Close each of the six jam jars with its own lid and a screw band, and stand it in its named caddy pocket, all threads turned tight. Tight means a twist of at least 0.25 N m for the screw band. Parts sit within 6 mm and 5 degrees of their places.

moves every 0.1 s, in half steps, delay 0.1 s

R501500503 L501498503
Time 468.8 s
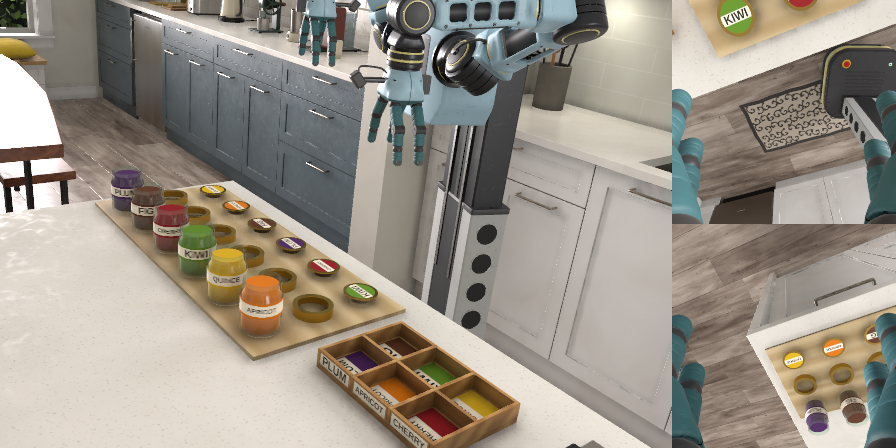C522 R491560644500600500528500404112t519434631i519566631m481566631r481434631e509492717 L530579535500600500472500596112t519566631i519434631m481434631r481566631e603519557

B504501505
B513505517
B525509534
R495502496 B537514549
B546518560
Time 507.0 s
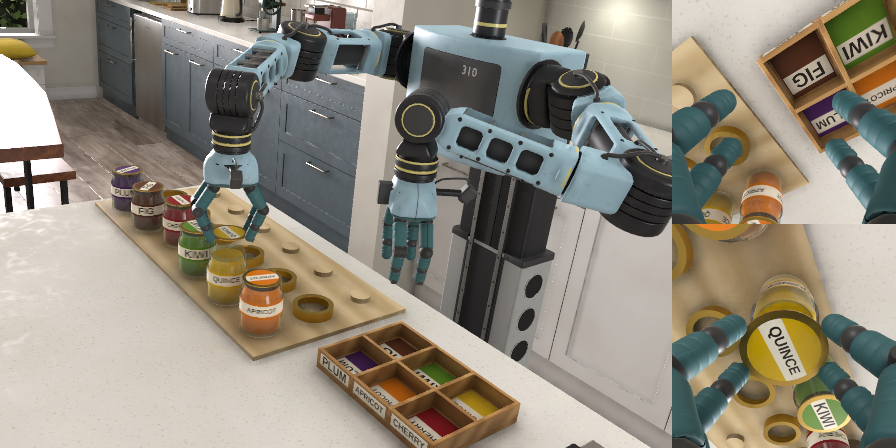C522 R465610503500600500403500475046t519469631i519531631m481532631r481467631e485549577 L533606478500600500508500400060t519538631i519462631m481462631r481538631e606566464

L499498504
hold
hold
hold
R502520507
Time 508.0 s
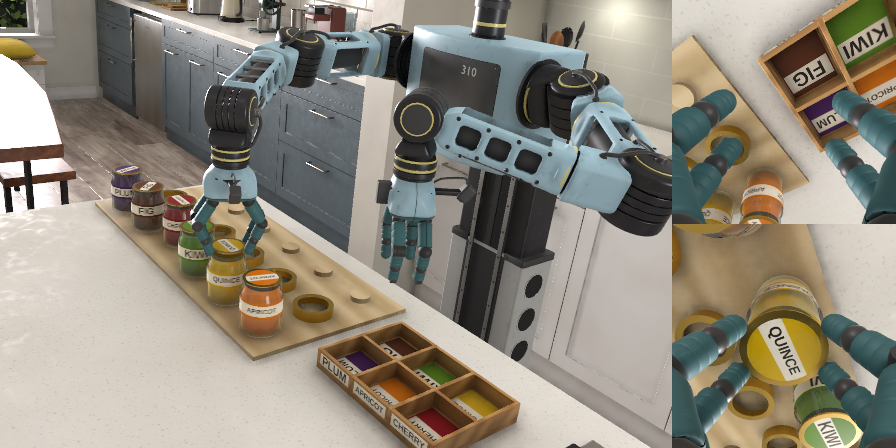C522 R465617504500600500403500476046t519469631i519531631m481532631r481467631e484552578 L532606478500600500508500400060t519538631i519462631m481462631r481538631e606566464

R502502505
hold
hold
hold
hold
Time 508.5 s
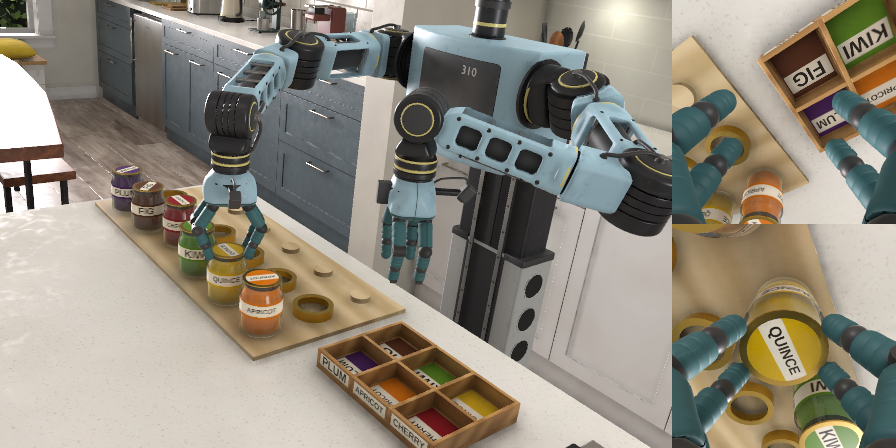C522 R465618504500600500403500475046t519469631i519531631m481532631r481467631e484552578 L532606478500600500508500400060t519538631i519462631m481462631r481538631e606566464

hold
R500500506
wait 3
R500500504m500499500 L494500500500490500500t500505500i500495500m500495500r500505500
L487504495500476500500
Rt500499500i500501500m500501500r500499500 L477508487500456500500
R500494504500502500500t500496500i500504500m500504500r500496500 L469510481500438500500
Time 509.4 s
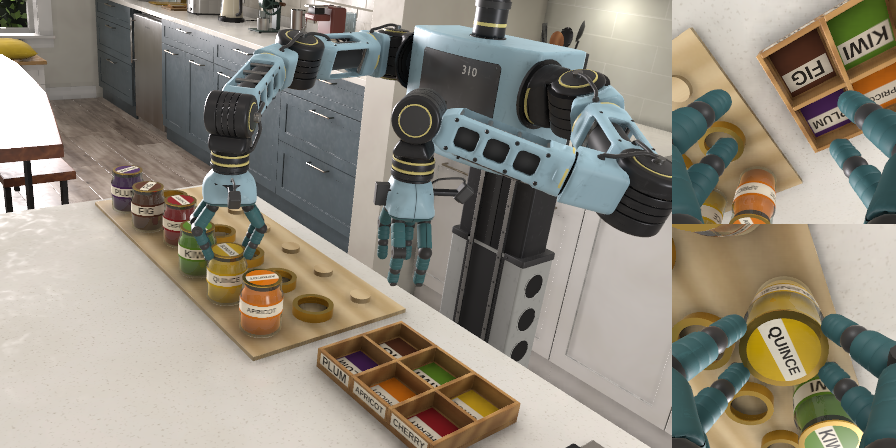C522 R465618504500600500403500475046t519469631i519531631m481532631r481467631e484553578 L531606477500600500516500401068t519542631i519458631m481458631r481542631e605567464

R501478509500512500500t500494500i500506500m500506500r500494500 L462512476497420501500
R502462516500528500500t500489500i500511500m500510500r500491500 L457514472497408501500
R508456544500554500500 L457514472497404501500
R515460577500576500500t500495500i500506500m500505500r500495500 L461514474499410502500
R521474611500596500500 L472508483499438502500
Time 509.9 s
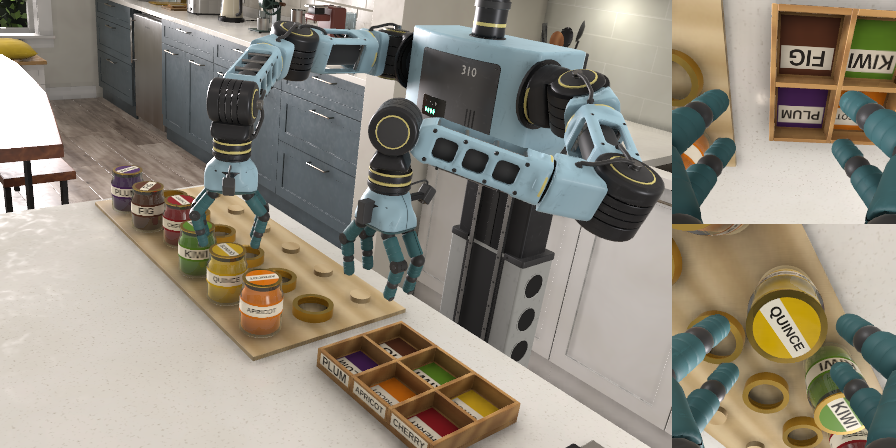C522 R465613507500600500400500495068t519458631i519542631m481542631r481459631e481549581 L523610471500600500569500428069t519543631i519457631m481457631r481543631e598569464

R524486630500608500500
R527494635501612498500
R526498624501604496500e466468609 L501500503498498499500
R520500587501572496500
R511500547
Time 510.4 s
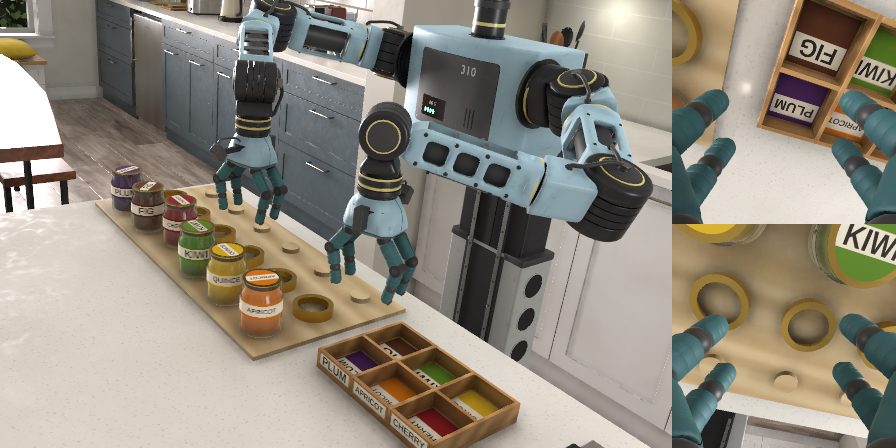C522 R470611532499600499423500564069t519457631i519543631m481543631r481457631e469541606 L520611469500600500582500443069t519543631i519457631m481457631r481543631e595570465

R504500517503514499500
hold
L502498501
hold
hold
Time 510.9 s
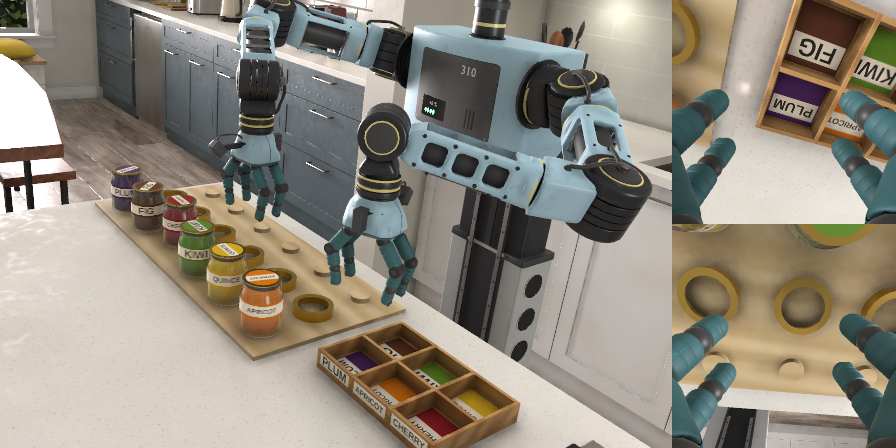C522 R471611536500600500430500572069t519457631i519543631m481543631r481457631e468539611 L520611469501600500582499443069t519543631i519457631m481457631r481543631e595570465

hold
L500498504
hold
L500498504
L500498504
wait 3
B500496500
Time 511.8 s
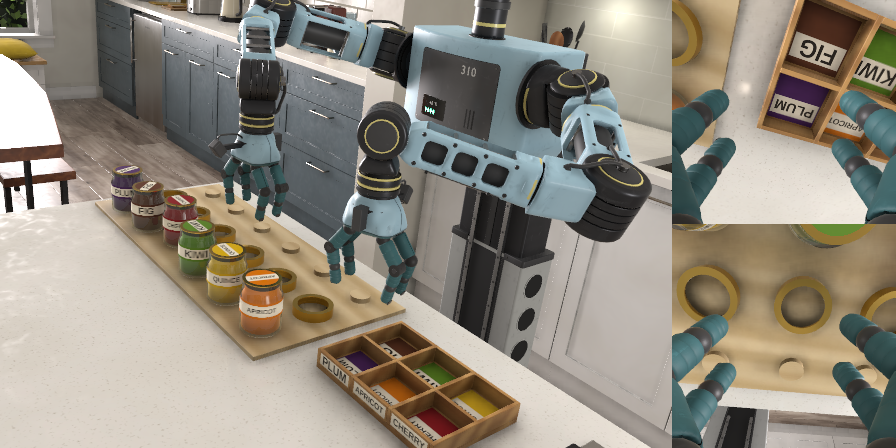C522 R471611536500600500430500572069t519457631i519543631m481543631r481457631e468539611 L520610470501600500582499443069t519543631i519457631m481457631r481543631e595570465

B500485500
B499470501
B499456502
B498447502
B498444502
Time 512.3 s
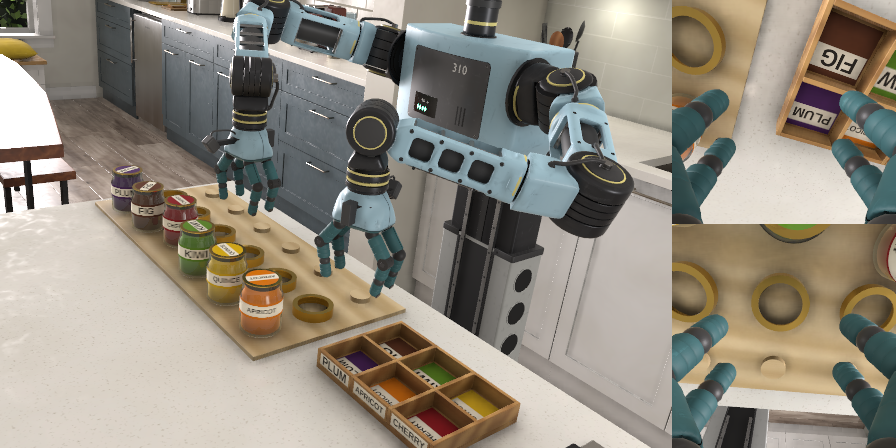C522 R465611543499600501430499571069t519457631i519543631m481543631r481457631e461539620 L515611477500600500583500444069t519543631i519457631m481457631r481543631e588570474

B499449501
R508498497500500500500 B499459501
B499473501
R510498491
hold
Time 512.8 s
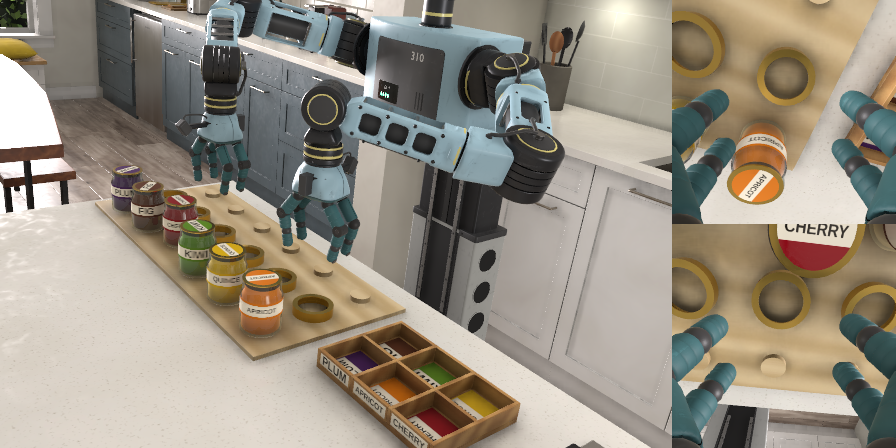C522 R450611564500600500430501571069t519457631i519543631m481543631r481457631e448539638 L500610498501600499583499444069t519543631i519457631m481457631r481543631e576570493

hold
hold
hold
hold
hold
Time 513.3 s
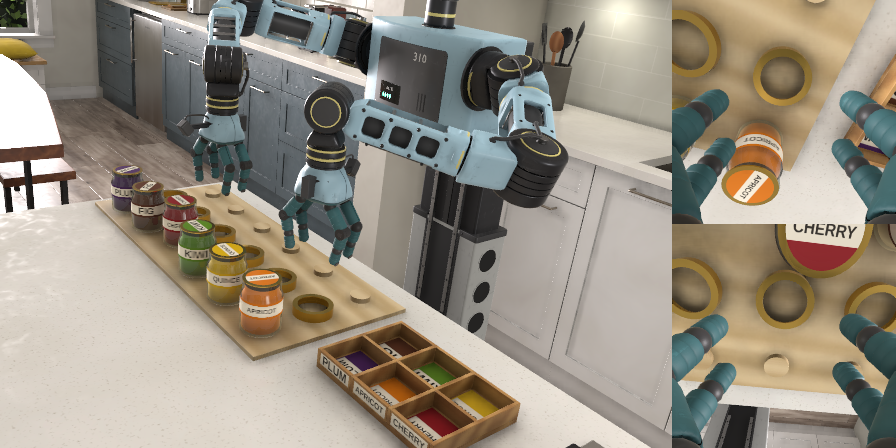C522 R451611563500600500430500571069t519457631i519543631m481543631r481457631e448539638 L501611497500600500583500444069t519543631i519457631m481457631r481543631e576570494

hold
hold
R503516497 L505518498
R503538497 L503540497500498500500
R503570497 L503572497500494500500
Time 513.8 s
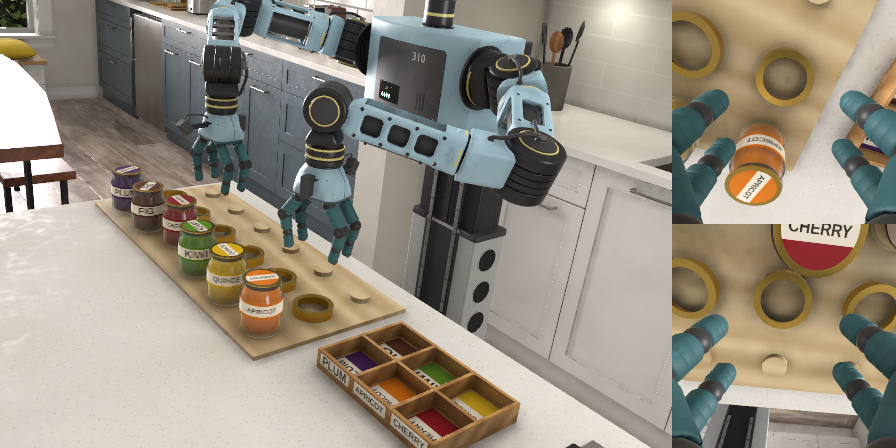C522 R451611563500600500430500571069t519457631i519543631m481543631r481457631e448539638 L501611497500600500583500444069t519543631i519457631m481457631r481543631e576570494

R503594499 L503594499500492500500
R502598501 L503598499499492502500
R501586503 L503586503499494502500
R503556503 L503556503
hold
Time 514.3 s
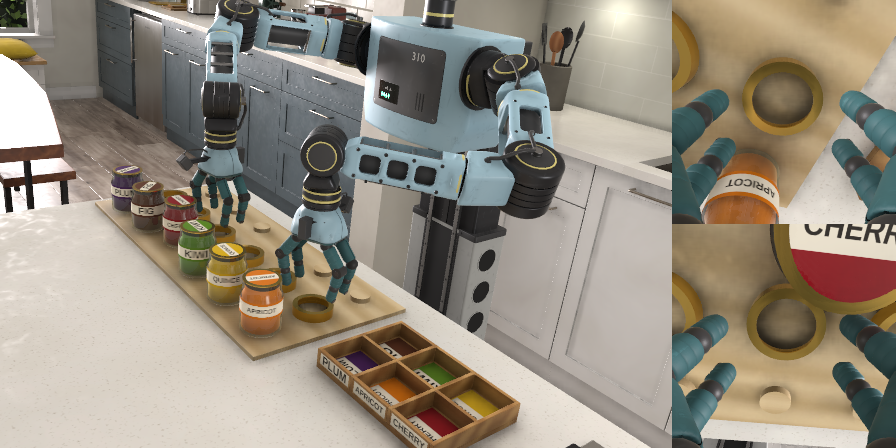C522 R451630562500600501430500571069t519457631i519543631m481543631r481457631e447548634 L501630497501600500585500448069t519543631i519457631m481457631r481543631e578577496

R501508503
L501500503
hold
hold
hold
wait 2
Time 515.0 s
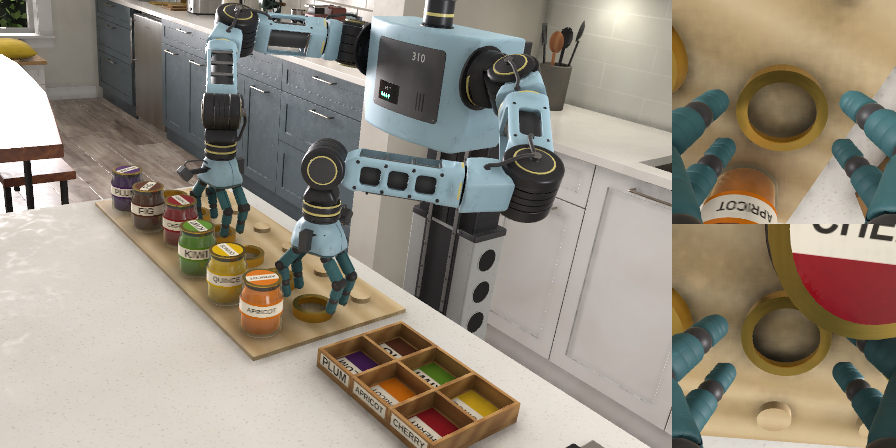C522 R451632562500600500430500571069t519457631i519543631m481543631r481457631e447549634 L501632497500600500586500448069t519543631i519457631m481457631r481543631e578577496

L499500502
hold
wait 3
R501520503t500505500i500494500m500495500r500505500 L503516503t500495500i500510500m500505500r500495500
R500536504 L503532503
R500536504t500505500m500495500r500505500 L503532503t500495500i500505500r500495500
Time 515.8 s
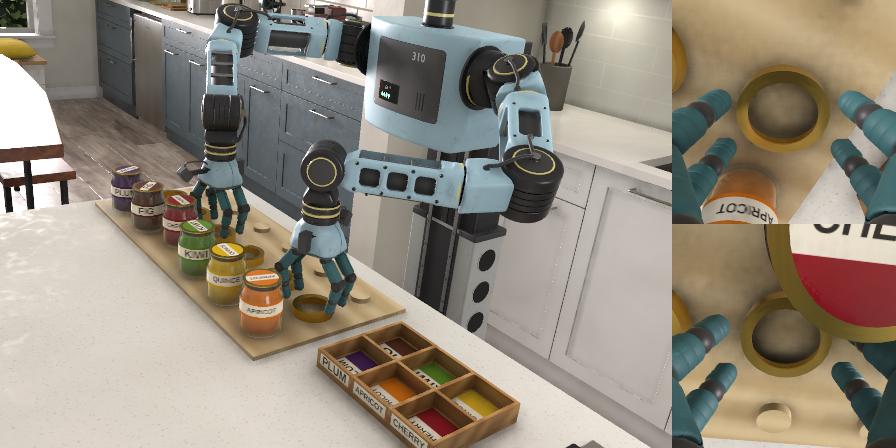C522 R451635563500600500430500571062t519461631i519539631m481540631r481460631e447550633 L501635497500600500586500448060t519539631i519464631m481460631r481540631e578578496

Rt500505500i500495500m500495500r500505500 L501518503t500495500i500503500m500505500r500495500
R501506503t500505500i500495500m500495500r500505500 Lt500495500i500499500m500505500r500495500
R501498503t500502500 Lt500499500i500501500m500501500r500499500
R501484503t500506499i500490499m500490499r500510499 L501490503t500496499i500509498m500507499r500493499
R501464503t500510499i500484498m500483498r500516498 L501478503t500492499i500516497m500514498r500487498
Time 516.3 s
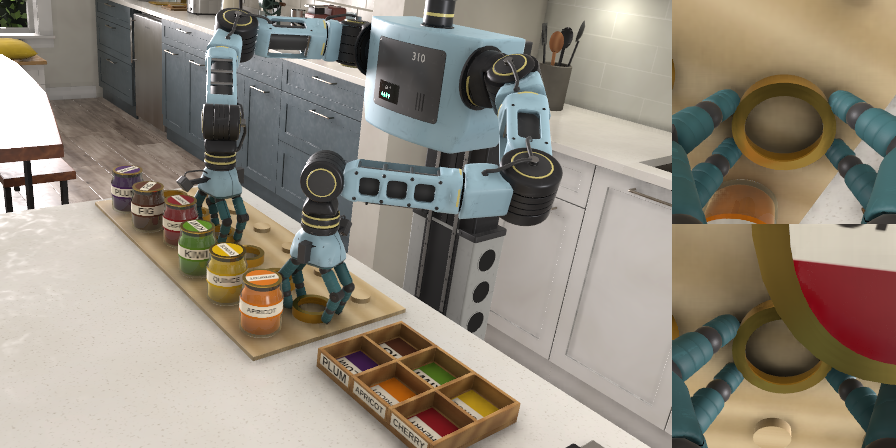C522 R451637563500600500430500571054t519465631i519535631m481536631r481465631e447551633 L501637497500600500586500448054t519535631i519465631m481464631r481536631e578579496

R501436503t500511498i500483497m500482497r500517497 L501464503500496500500t500489498i500519496m500518497r500482497
R501414503e500456511 L501452503500492500500
R501402503 L501440503500488500500m500515498
R497400501500496500500i500485497m500484497 L501430503500486500500t500491499i500516497
R492416499501472498500t500509499r500515498 L499422502500484500500r500484497
